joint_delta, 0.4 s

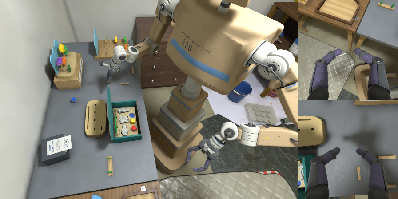R joints -2 18 -7 112 25 -89 111, 377 -403 106, 34 -25 -91, -58 -81 0, 42, tips 0 -29 146, 0 29 147. L joints 10 64 -55 127 -6 -55 166, 362 312 130, 64 -6 -76, -9 -100 0, 33, tips 0 25 146, 0 -25 147. Torso joints 630. Base. Camera 703 321 926, -43 -42 -80, -76 65 7

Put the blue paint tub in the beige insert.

R507449601461479542412500t500500500i500500500 L500500500500501500499499t500500500i500500500 B500500500
